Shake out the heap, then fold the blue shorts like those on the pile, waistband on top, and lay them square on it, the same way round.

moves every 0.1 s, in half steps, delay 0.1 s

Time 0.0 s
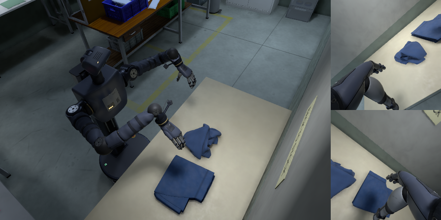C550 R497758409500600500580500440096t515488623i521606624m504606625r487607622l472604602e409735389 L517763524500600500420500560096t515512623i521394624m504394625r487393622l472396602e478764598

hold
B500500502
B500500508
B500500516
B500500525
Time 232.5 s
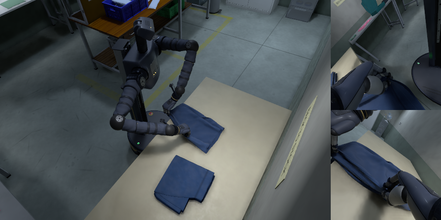C550 R512824462511599508579486560000t516546622i523558626m504554624r487550622l473551609e417749435 L484832518500600500587500549000t520453622i531444626m504451624r487453622l473451609e532727576

R487504493505504492500e452570518
R485504493505504492500e440598527
R480506494507504489500e433594529
R475510492509504487500e421608536
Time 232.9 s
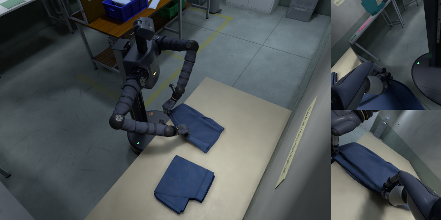C550 R511825462513599510579483559000t516546622i523558626m504554624r487550622l473551609e416747435 L484832518500600500587500549000t520453622i531444626m504451624r487453622l473451609e532727576

R471514492511506483500
R467518491514506479500
R473518486509508485500
R487514491505504490500
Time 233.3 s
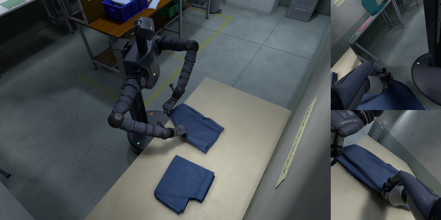C550 R508827461521596516578474556000t516546622i522558626m504554624r487550622l473551609e415743436 L484832518500600500587500549000t520453622i531444626m504451624r487453622l473451609e532727576

R492512495505502492500
R492512497505502492500
R492510497505502492500
R492510499507502491500
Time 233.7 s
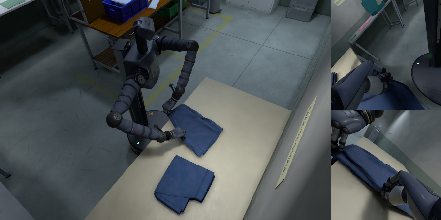C550 R506829460527595518578467554000t516546622i522558626m504554624r487550622l473551609e412745436 L484832518500600500587500549000t520453622i531444626m504451624r487453622l473451609e532727576

hold
R498508502
hold
hold
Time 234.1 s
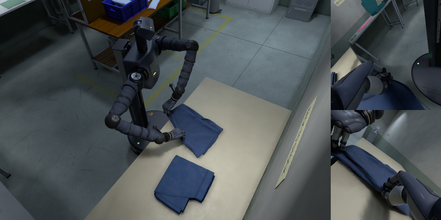C550 R505830460531593520577463552000t516546622i522558626m504554624r487550622l473551609e409749437 L484832518500600500587500549000t520453622i531444626m504451624r487453622l473451609e532727576

hold
hold
hold
R498500498m501493497 L498500500
R496498498t502516492i498485494m501496498r500502500l499503500 L496500500t498483492i489516494m500503498r500498500l499498500
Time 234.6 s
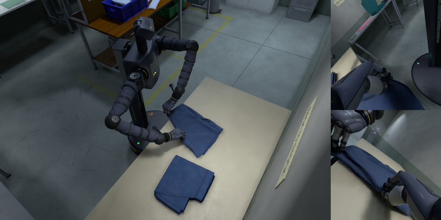C550 R505830460531593521577463552000t516546622i522558626m504554624r487550622l473551609e409750437 L484832518500600500587500549000t520453622i531444626m504451624r487453622l473451609e532727576

R494498498t500500499i498495497m500502499r500508500l498508500 L494500498t496501499i490503498m500494500r500490501l499491500e502506500
R494498496t499490502i498500499m500504500l500509500 L492500497t496509502i492501498m500493501r500490501l500493500e504508502
R494498496t499483502i498507499m500510500r501510500l500510500 L494500498t496520502i497492499m500484502r500487500l500487500e502506500
R494498496t499486502i499505500m500506501r500505500l500506500 L492500495t496513502i498499498m500492501r500496499l500494500e500504498
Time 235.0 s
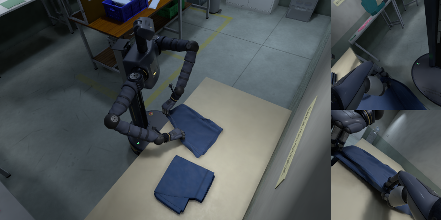C550 R504830459531593521577463552003t516540623i521558625m504557624r487557622l472559609e408750438 L483832518500600500587500549001t517459623i522442626m504445624r487444622l472443609e533728576

R492500495t499487501i500510500m500509501r500509500l500508500 L492500495t499514500i498490498m500486500r500492499l500489500e498504496
R492500495t500496500i500504500m500504500r500506500 L492498495t500503500i498496498m500492500r500495500l501495500e498506496
R492498497t500494500i501507500m500507500r500509500l501509500e488506505 L490498495t501508500i499488499m500485500r500490500l500490500e498506496
R492496497t500498500i500503500m500503500r500504500l500505500 L490500495t500504500l500494500e498504496
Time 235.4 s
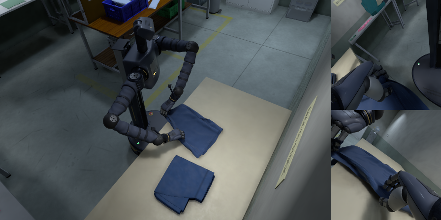C550 R502830458531593521577463552025t515526624i521567625m504567625r487567622l472568609e406749438 L481832517500600500587500549027t515473624i520432624m504431625r487435622l472432609e533729575

R492496495t500496500i500504500m500504500r500505500l500505500 L489500493t500506500i500492500m501489500r500493500l500493500e497504494
R491496493t500497500m500503500 L485500493i500496500e495506492
R489494493i500502500 L481502490m501496500e493506489
R489492493 L481500490i500501500m500499500r500499500e493506489
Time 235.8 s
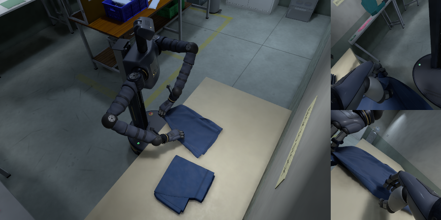C550 R500829457531593521577463552034t515522624i521571625m504572625r487572622l472574609e404750439 L478832515500600500587500549043t515479624i520421624m504420625r487427622l472425609e532730574

R492494495 L488500495i500503501m500501501e504514500
L496500498i501504501m500502501e515526511
L500500500i501504501m500503501e521534518
Li500504500m500503501e520538520
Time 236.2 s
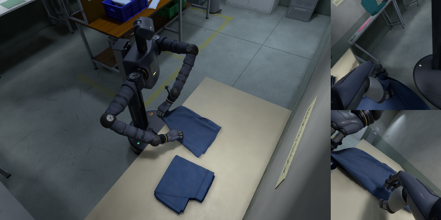C550 R499828456531593521577463552036t515521624i521572625m504572625r487573622l472574609e402750440 L476832514500600500587500549041t515480624i521424625m504422625r487426622l472424609e532733573

Lm500503500e520542522
Le520546524
Li500501500m500502500e522554526
Li500501500e518566530
